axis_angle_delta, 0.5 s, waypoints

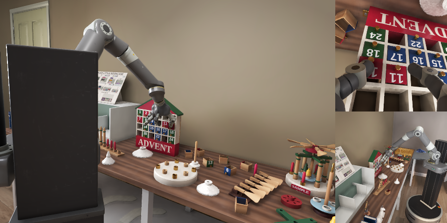R 501 -541 218, 43 -38 -82, 66 75 0, 54, tips 0 -40 175, 30 123 159, 0 37 178, -30 124 157. Base. Camera -724 -55 517, 91 -37 -16, -37 -93 5

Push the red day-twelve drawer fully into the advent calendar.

position: 1.2 -1.7 0.2; rotation: -0.37 -0.78 -0.51 0.1; gripper: 5.4; thumb: 0.0 0.0 0.0; index: 0.0 0.2 -0.2; middle: 0.0 0.1 0.0; ring: 0.0 0.0 0.1
base: 0.0 0.0 0.0
